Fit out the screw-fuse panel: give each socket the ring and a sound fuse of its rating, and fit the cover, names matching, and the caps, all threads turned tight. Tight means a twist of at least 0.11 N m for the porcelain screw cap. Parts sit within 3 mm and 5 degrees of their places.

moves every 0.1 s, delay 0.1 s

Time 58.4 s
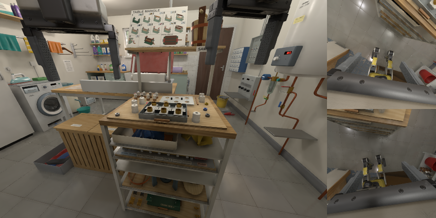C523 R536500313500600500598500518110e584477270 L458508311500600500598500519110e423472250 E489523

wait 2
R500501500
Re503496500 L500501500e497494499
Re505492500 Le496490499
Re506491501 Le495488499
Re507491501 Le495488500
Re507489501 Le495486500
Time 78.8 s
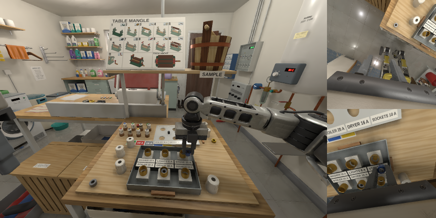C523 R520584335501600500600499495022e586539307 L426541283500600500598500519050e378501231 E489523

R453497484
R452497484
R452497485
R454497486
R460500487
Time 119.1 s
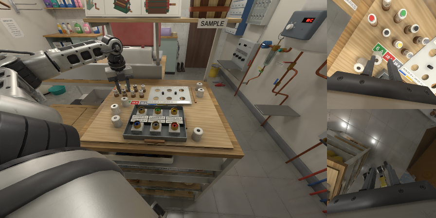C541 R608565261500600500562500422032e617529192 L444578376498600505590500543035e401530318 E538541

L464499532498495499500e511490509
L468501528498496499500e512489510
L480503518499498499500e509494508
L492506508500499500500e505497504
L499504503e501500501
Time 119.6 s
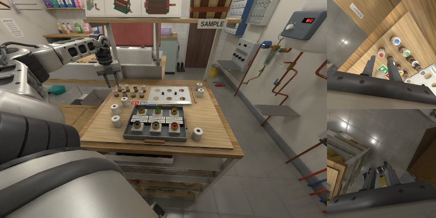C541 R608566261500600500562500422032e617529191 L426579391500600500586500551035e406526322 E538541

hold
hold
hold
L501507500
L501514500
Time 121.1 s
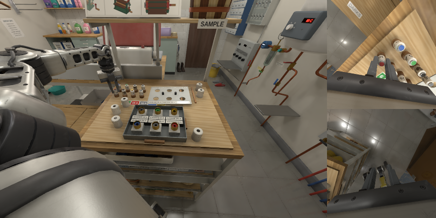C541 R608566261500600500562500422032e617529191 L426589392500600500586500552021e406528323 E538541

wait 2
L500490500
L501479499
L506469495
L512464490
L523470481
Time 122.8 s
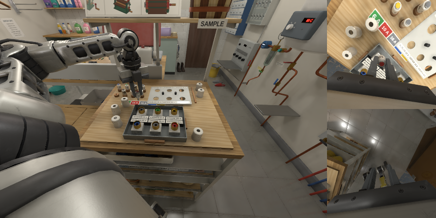C541 R608566261500600500562500422032e617529191 L470571356499600501586500552021e406525322 E538541

L541503467
L541502467
L541502467e530481515
L541502467
L541502468
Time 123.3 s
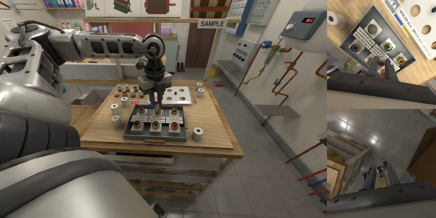C541 R608566261500600500562500422032e617529192 L492573338499600500586500552021e419516330 E538541

L538503470
L533503473
L521504483
L509506493
L502505499e503498500
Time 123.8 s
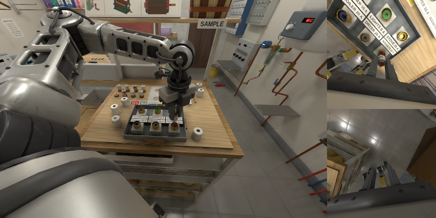C541 R608566261500600500562500422032e617529192 L509575325500600500586500552021e438510336 E538541

hold
hold
L500505500
L500511500
L500514500
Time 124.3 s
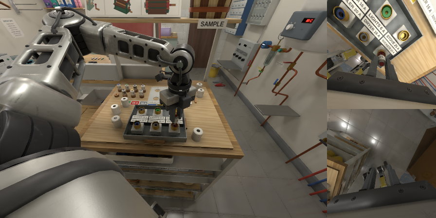C541 R608566261500600500562500422032e617529192 L509576324500600500586500552021e439510336 E538541

L500513500
L500509500
L500504500
L500501500
hold
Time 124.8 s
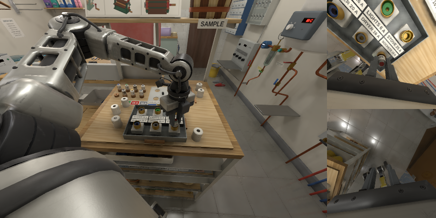C541 R608566261500600500562500422032e617529191 L509582324500600500586500552021e440512337 E538541

hold
L500500500500500500511
hold
hold
hold
hold
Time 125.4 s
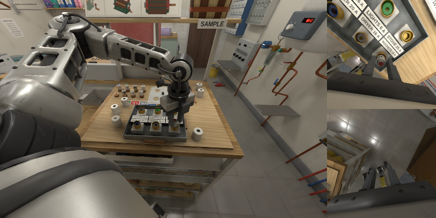C541 R608566261500600500562500422032e617529191 L509582324500600500586500552032e440512337 E538541

hold
L500491501
L498482503
L490480514
L481484527
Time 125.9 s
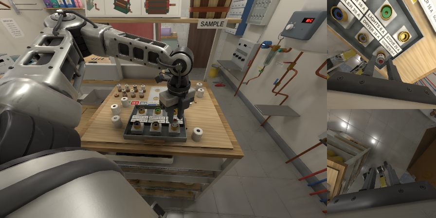C541 R608566261500600500562500422032e617529192 L508577326500600500586500551032e439511337 E538541

L474492537e471506492
L471499543500501500503e472510492
L470501545e475511492
L469502545
L470502545
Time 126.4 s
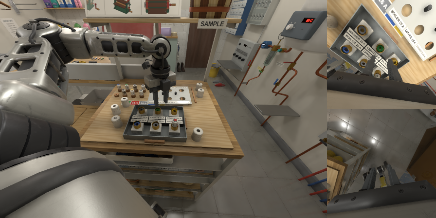C541 R608566261500600500562500422032e617529191 L493574348501600499586500551035e424515332 E538541

L470503545
L470503544
L469502544
L470502545e500500500
L471503544
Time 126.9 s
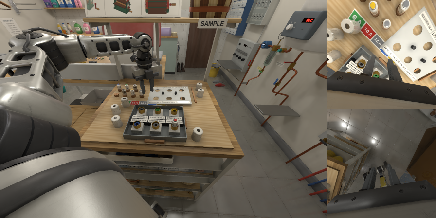C541 R608565261500600500562500422032e617529191 L476575373500600499586500551035e418520330 E538541

L474504540
L477507533
L487509521
L496510508
L500506502
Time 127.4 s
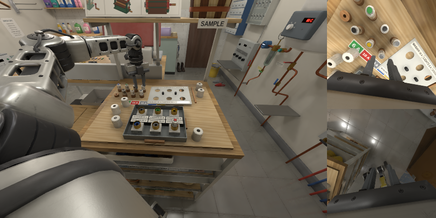C541 R608566261500600500562500422032e617529191 L464579390500600500586500551035e421520332 E538541

L500502500
hold
hold
hold
L501507500
L501514500
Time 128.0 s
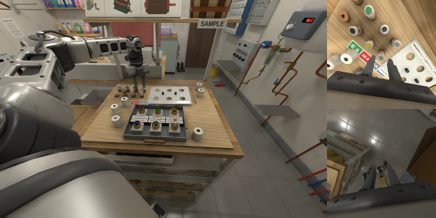C541 R608566261500600500562500422032e617529191 L464580390500600500586500551035e421521332 E538541

L500518500
L500517499
L500512499
L500506500
hold
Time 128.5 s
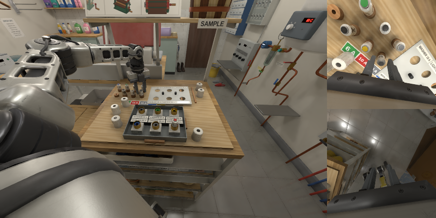C541 R608566261500600500562500422032e617529191 L465588390500600500586500551035e421523333 E538541

hold
L500500500500500500465
hold
hold
hold
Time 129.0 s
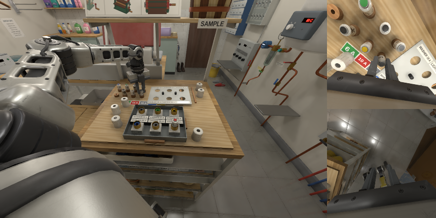C541 R608566261500600500562500422032e617529192 L465589390500600500586500551021e421523333 E538541

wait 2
L500490500
L500481499
L502477494
L506478486e493492495
L511483472e488494492
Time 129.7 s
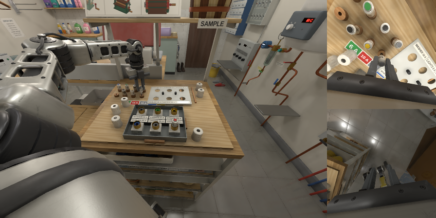C541 R608566261500600500562500422032e617529191 L465582388500600500586500551021e420522332 E538541

L516490459
L518494453
L518494452
L519495452
L519495452
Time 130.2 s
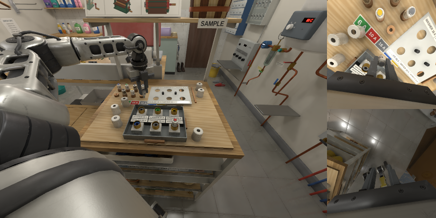C541 R608565261500600500562500422032e617529192 L473576367500600501586500551021e413521327 E538541

L519495452
L519495452e501493500
L519495451
L519496452
L517499458
